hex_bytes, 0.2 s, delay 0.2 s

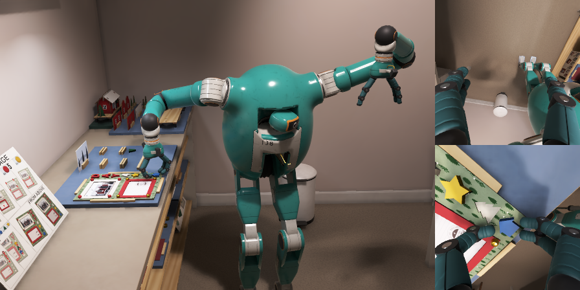R -280 719 1557, 1 100 1, 76 -2 65, 37, tips 0 -28 129, 12 26 130, -12 26 131. L 587 410 1490, 0 100 0, -99 0 -13, 126, tips 0 75 145, 12 -74 147, -12 -74 147. Base. Camera 745, -1 35 93, 100 3 0

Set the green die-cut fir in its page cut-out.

87881077F80181B7BAB52800800800800800800800800800800800800800800800000800800800800800800800800800800800800
